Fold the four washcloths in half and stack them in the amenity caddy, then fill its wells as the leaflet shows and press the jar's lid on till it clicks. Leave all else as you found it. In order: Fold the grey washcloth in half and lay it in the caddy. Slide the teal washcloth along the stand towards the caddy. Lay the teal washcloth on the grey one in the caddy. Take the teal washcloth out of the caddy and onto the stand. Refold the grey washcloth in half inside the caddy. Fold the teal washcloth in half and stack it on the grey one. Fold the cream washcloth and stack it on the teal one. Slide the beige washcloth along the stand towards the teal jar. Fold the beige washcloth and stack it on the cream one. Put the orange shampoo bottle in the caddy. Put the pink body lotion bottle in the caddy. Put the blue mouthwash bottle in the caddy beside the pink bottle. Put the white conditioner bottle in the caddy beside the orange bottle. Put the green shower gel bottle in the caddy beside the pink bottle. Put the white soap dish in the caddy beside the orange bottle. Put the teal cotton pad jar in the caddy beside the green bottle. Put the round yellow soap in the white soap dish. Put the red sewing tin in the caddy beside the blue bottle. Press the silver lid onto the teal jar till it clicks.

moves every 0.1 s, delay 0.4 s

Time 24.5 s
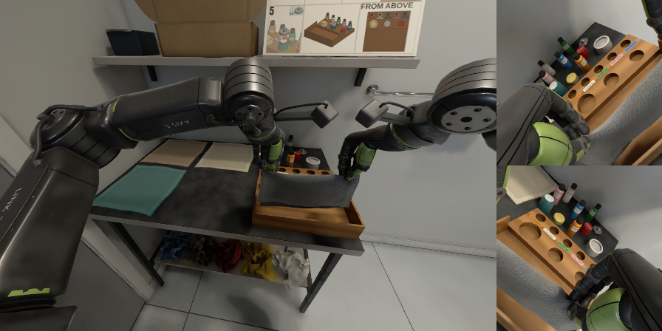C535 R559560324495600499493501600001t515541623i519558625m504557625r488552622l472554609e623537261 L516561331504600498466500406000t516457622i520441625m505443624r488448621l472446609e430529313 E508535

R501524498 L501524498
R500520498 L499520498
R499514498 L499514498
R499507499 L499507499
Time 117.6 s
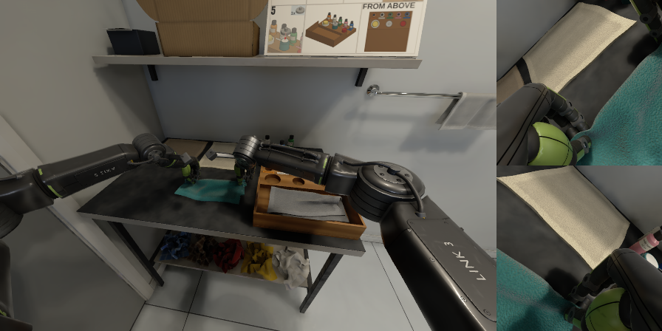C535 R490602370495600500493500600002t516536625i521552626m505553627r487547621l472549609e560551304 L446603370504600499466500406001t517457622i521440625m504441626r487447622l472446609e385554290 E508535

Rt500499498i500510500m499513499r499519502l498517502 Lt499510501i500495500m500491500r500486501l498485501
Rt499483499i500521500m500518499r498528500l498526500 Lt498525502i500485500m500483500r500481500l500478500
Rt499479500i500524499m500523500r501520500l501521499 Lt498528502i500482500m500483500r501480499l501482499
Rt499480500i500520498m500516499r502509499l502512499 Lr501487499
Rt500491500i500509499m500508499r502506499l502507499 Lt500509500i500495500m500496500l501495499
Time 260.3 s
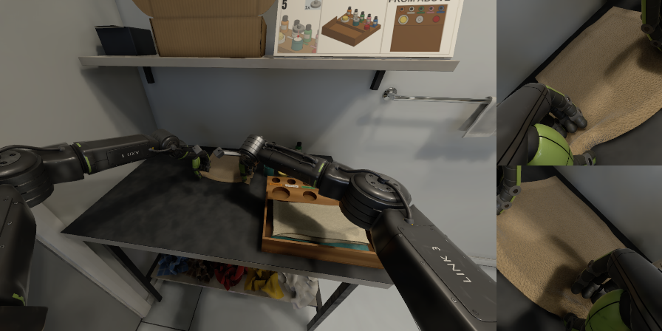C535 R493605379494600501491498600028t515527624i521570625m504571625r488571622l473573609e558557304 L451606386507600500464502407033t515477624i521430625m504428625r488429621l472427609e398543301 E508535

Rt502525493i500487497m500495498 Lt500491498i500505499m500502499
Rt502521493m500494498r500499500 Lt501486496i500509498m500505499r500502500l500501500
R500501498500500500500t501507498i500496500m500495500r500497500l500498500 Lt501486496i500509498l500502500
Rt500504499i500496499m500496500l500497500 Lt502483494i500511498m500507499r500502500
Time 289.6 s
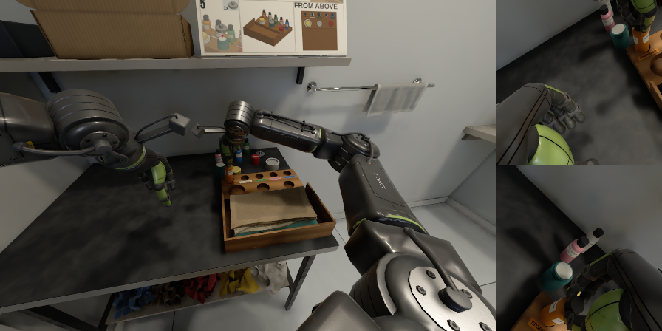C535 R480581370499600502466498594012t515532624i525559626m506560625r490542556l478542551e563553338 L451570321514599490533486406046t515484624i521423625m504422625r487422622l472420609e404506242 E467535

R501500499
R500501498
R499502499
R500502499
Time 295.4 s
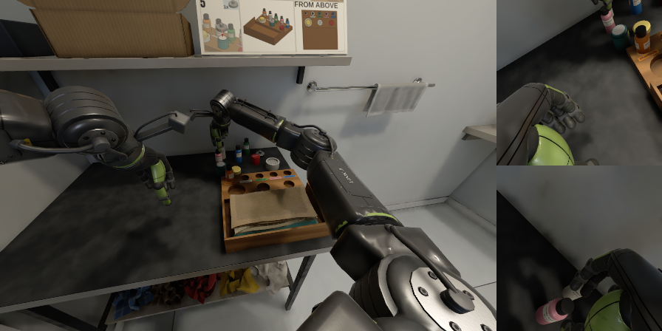C535 R465582402499600500462500592036t515521624i524572626m506572625r490540566l478539560e539551341 L451569321514599490533486407046t515484624i521423625m504422625r487422622l472420609e404506242 E467535

R500507499
R500505499
R500503499
hold
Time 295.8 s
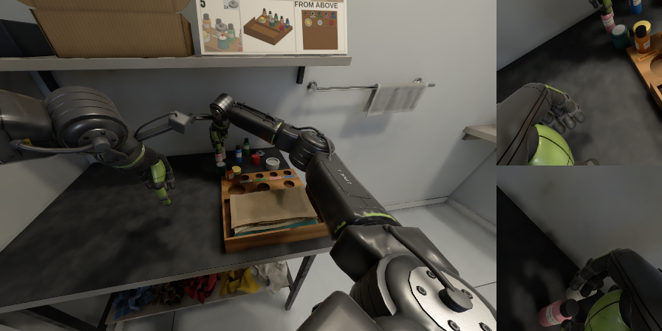C535 R465585402500600500461500592036t515521624i524572626m506572625r490540566l478539560e539553341 L451569321514599490533486407046t515484624i521423625m504422625r487422622l472420609e404506242 E467535

hold
Rt500505500i500494500m500495500
hold
Rt500505500i500494500
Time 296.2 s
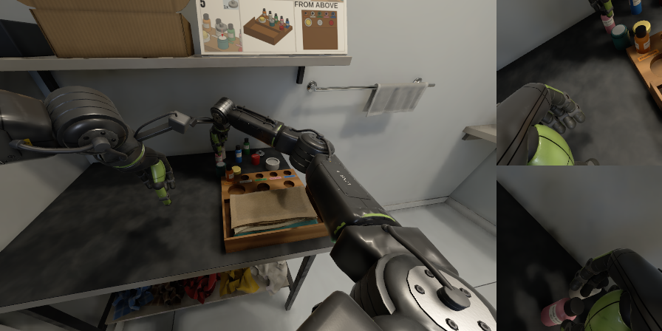C535 R465587402499600500461500592036t515521624i524572626m506572625r490540566l478539560e539554341 L451569321514599490533486407046t515484624i521423625m504422625r487422622l472420609e404506242 E467535

Rt500504500i500494500m500495500
Rt500504500i500494500m500495500
Rt500504500i500494500
Rt500504500i500494500m500495500
Rt500502500i500494500m500495500
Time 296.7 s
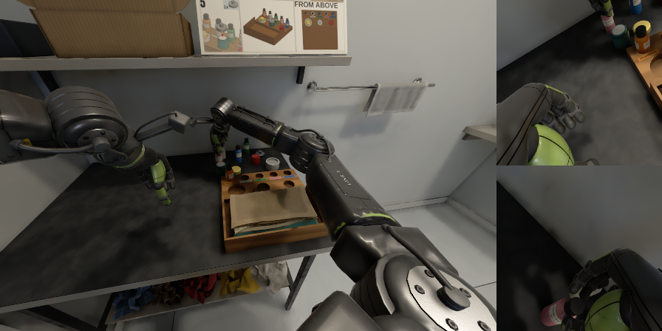C535 R465587402499600500461500592025t515526624i524566626m506567625r490540566l478539560e539554341 L451569321514599490533486407046t515484624i521423625m504422625r487422622l472420609e404506241 E467535

Rt500499500i500499499
Rm500495500
Rt500505499i499496499m500499500
Rt501512498i499493499m500498499r500500498l501500499
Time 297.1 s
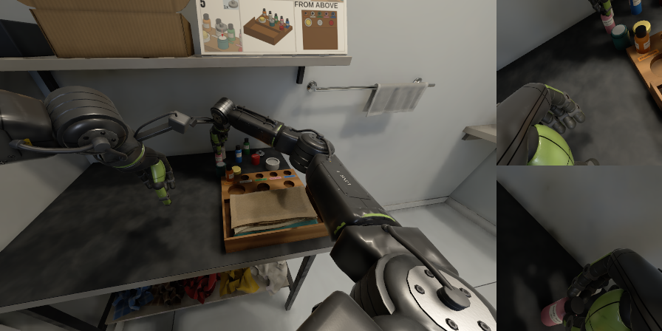C535 R465587402499600500461500592016t515529625i524560626m506561625r490540566l478539560e539554341 L451569321514599490533486407046t515484624i521423625m504422625r487422622l472420609e404506242 E467535

Rt501512497i499493499r500500497l501500497
Rt501512497i499493498m500496498
Rt501512497i498492498r500500497
Rr500500497l501500498
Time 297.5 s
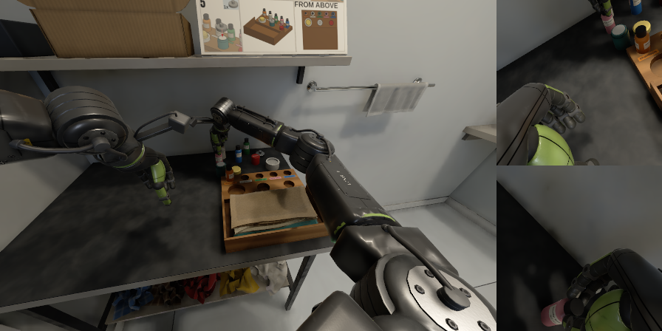C535 R465587402499600500461500592015t515528625i524558626m506559626r490540566l478539560e539554341 L451569321514599490533486407046t515484624i521423625m504422625r487422622l472420609e404506242 E467535

Ri498492497m500495498l501500498
Rt502512497r500500497l500500498
Rl500500498
R500498498t502513496r500500497l500500498
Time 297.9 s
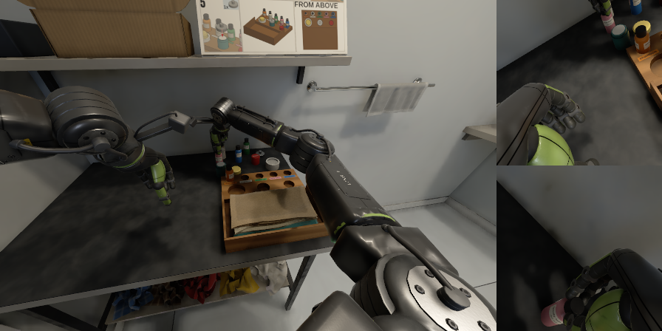C535 R465587402499600500461500592013t515530625i525557626m506559625r490540562l479539557e539554341 L451569321514599490533486407046t515484624i521423625m504422625r487422622l472420609e404506242 E467535

R500492498l500501498
R500485498500501500500r499501498l500501498
R505481497i498492497
R512481494
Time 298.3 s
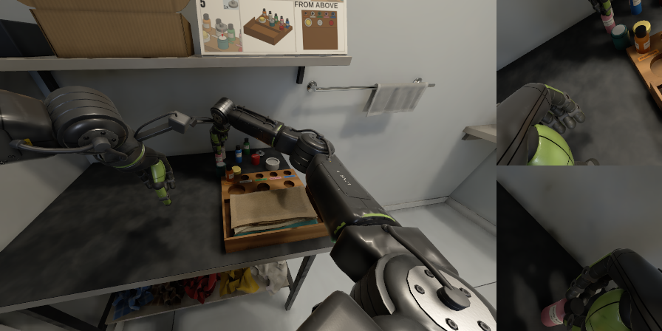C535 R465587402499600500461500592013t514530625i525557626m506559625r491540559l479540554e539554341 L451569321514599490533486407046t515484624i521423625m504422625r487422622l472420609e404506242 E467535

R522484491t503513497r500501499l500501499
R529488488
R531492488
R529495488t502514496i498491497m500495497r500502499e531498496
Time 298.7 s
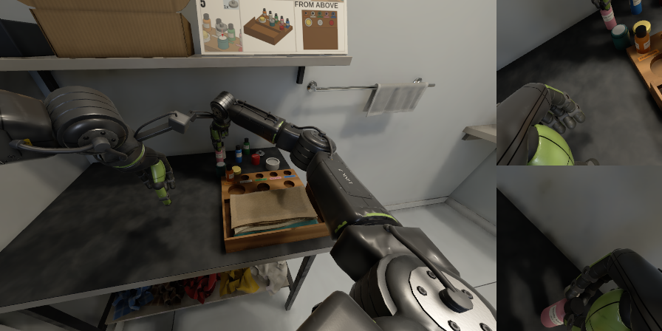C535 R467581401500600500462500592013t514530624i525557626m506559625r490541557l479541552e541551341 L451569321514599490533486407046t515484624i521423625m504422625r487422622l472420609e405506241 E467535

R527497489t502515495
R527496490t502516495i497490496
R527498489
R528497489500501500500m499494498
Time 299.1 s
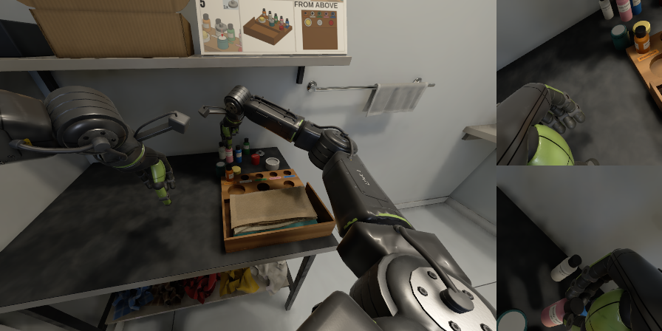C535 R480578397499600500462500592013t515530625i525557626m506559625r490542556l478542551e555551340 L451570321514599490533486407046t515484624i521423625m504422625r487422622l472420609e404506242 E467535

R528498489t503515496
R527498488
R527498487499501500500
R527498487
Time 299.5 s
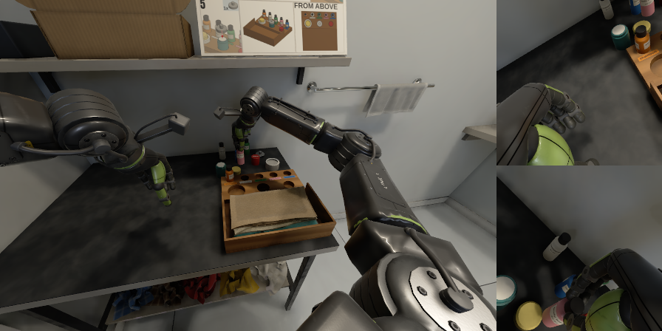C535 R492578393499600500462499593013t515530624i524557626m506559625r490543556l478542551e567552337 L451570321514599490533486407046t515484624i521423625m504422625r487422622l472420609e404506242 E467535

R527499486500501500500
R527499485
R526499485
R525500485500501499500
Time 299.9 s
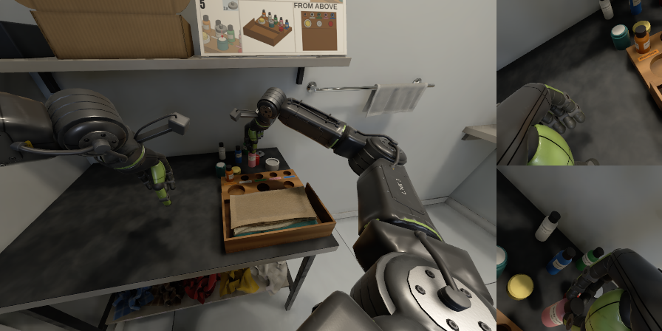C535 R504578388499600500464500593013t515530625i524557626m506558625r490543556l478542551e578553332 L451570321514599490533486407046t515484624i521423625m504422625r487422622l472420609e404506242 E467535

R522501486
R518502488499500500500
R513503491
R509504493
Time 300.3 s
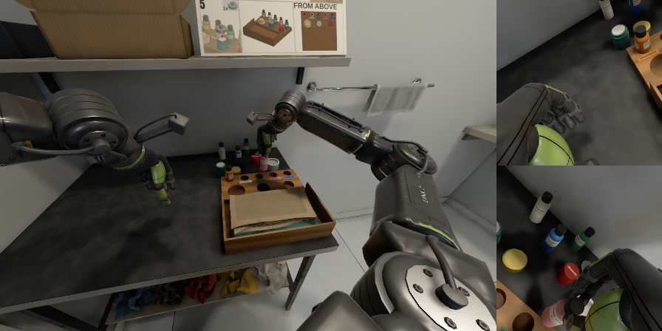C535 R515578382500600501465499594013t515530625i524557626m506558625r490543556l478542551e589554326 L450570321514599490533486407046t515484624i521423625m504422625r487422622l472420609e404506242 E467535

R504502496
hold
hold
Rt501515495i498489496m500496498
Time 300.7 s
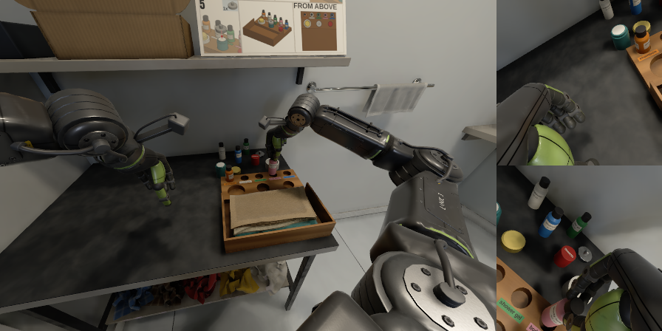C535 R522580379499600500465500594013t515530625i524557626m506558625r490543556l478542551e595554321 L450570321514599490533486407046t515484624i521423625m504422625r487422622l472420609e404506242 E467535

R500499498
R500500498
hold
R499501499
R499503499
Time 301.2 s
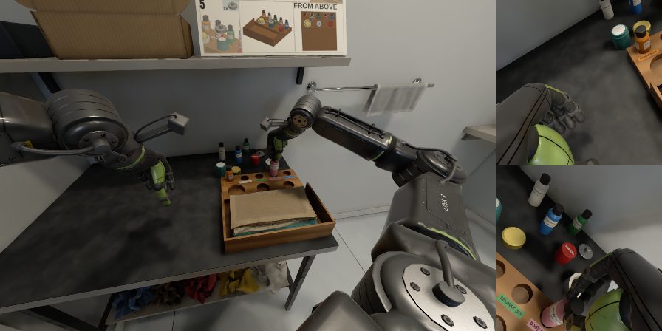C535 R522581378500600500465500594012t515530624i524557626m506559625r490543556l478542551e595554320 L450570321514599490533486407046t515484624i521423625m504422625r487422622l472420609e404506242 E467535

R500503499
R500502499
R500500498
hold
